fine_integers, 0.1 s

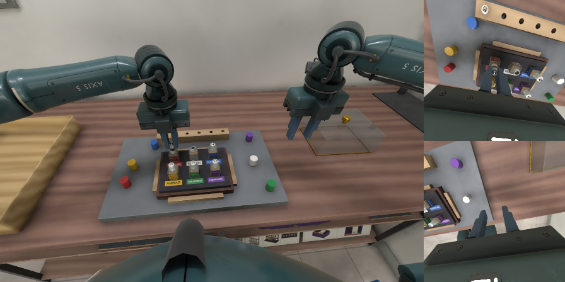R 425 -261 158, 0 0 -100, 0 -100 0, 34. L 462 64 119, 1 0 -100, -1 -100 0, 11. Base. Camera 110 -8 475, 70 -7 -71, -10 -99 0
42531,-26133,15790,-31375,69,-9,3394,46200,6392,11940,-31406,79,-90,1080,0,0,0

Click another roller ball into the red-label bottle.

42536,-26125,15788,-31395,72,21,3394,46191,6444,11420,-31407,70,-94,0,-3,-7,0
